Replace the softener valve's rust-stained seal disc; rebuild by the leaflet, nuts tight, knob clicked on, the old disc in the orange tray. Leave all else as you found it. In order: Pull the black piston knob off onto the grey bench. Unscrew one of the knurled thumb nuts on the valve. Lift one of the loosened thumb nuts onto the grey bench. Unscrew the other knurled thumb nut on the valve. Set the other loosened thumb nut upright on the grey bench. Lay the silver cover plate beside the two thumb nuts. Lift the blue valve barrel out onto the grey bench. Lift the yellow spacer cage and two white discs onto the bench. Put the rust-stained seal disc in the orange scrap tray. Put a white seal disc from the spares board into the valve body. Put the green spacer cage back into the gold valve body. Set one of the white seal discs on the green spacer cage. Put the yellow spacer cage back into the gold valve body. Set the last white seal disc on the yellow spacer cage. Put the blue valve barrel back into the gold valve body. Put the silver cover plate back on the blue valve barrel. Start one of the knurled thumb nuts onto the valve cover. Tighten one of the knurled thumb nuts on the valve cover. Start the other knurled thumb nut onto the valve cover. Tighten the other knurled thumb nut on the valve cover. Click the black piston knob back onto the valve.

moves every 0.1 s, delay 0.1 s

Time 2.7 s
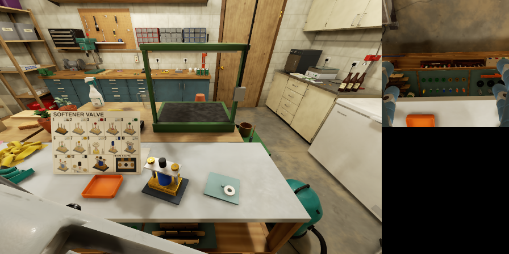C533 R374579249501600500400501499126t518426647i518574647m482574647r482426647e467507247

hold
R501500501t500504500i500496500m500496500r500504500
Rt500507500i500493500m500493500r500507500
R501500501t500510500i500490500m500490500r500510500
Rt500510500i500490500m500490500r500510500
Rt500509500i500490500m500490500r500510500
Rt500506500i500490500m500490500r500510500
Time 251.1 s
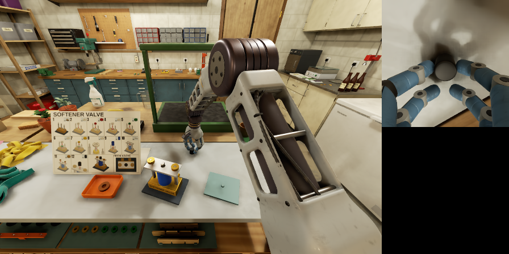C533 R503632400500600500419500559026t519479647i518521647m482511647r482486647e524514327

Rm500494500r500505500
Rm500495500r500505500
Rr500506500
Rr500506500
Rt500504499i500495499m500495498r500504498
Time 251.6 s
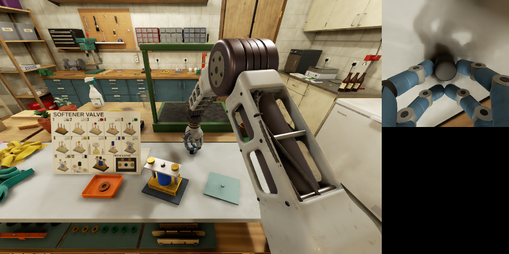C533 R503632400500600500419500559026t519479647i518521647m482506648r482493648e524514327

Rt500508498i500490497m500489495r500508496
Rt500510497i500487496m500486493r500511494
hold
Rt500509497i500486496m500487494
Rr500512495
R500499500
R500495500
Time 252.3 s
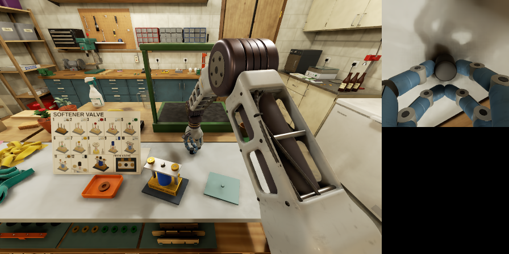C533 R503632400500600500419500559022t519481647i518519647m482504647r482493647e524514327

R499490500
R497481497
R495474491
R491466481
R486462473
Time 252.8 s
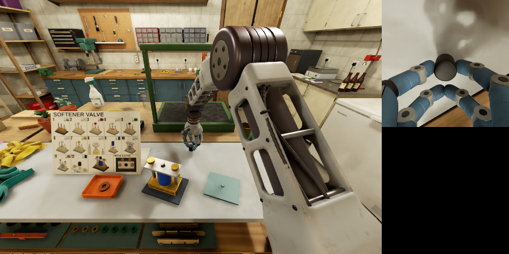C533 R501621396500600500419499559022t519481647i518519647m482504647r482493647e524507320

R482462466
R480465463
R479467461
R479468460
R478470459
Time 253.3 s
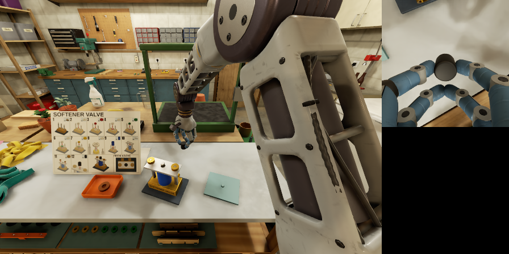C533 R491602377500600501419499559022t519481647i518519647m482504647r482493647e523492302

R478472458
R477475457
R477478456
R477485457
R480493461
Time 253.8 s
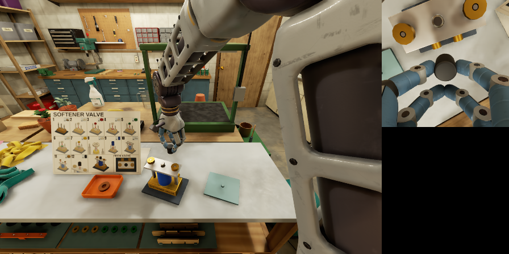C533 R479590354500600501419499559022t519481647i518519647m482504647r482493647e523482284

R486503473
R492510485
R497509495
R499503498499499500500
R500500500
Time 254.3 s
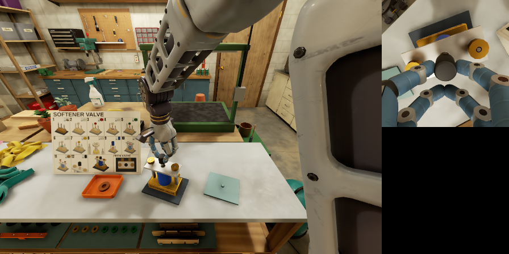C533 R475593346500600500419500559022t519481647i518519647m482504647r482493647e522481280

hold
Rt500512496i500482493m500483491r500516492
R500501500t500522490i500468484m500470481r500529482
R500503500t500532482i500456471m500458466r500541468
R499506499t500533482i500455471m500458465r500542467
